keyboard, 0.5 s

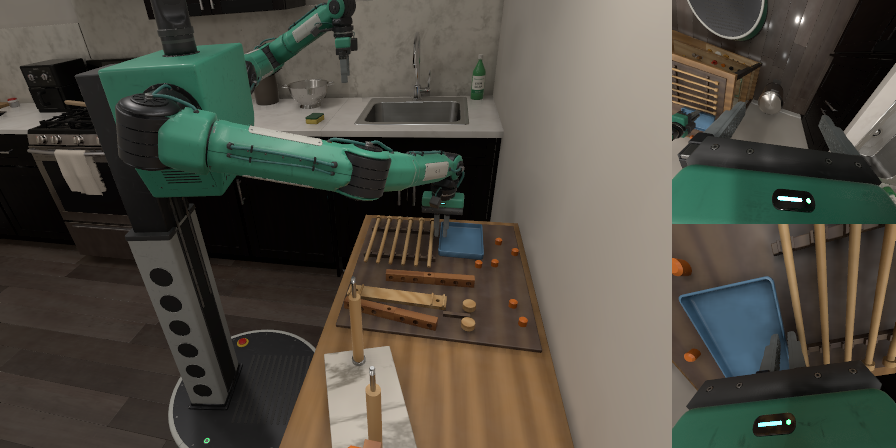R 259 644 1011, 0 100 -1, -96 0 28, 12. L 13 265 1443, 0 100 0, 8 0 100, 110. Base. Camera 1504, -4 51 86, 100 8 0

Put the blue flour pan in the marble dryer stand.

R> a1 f10
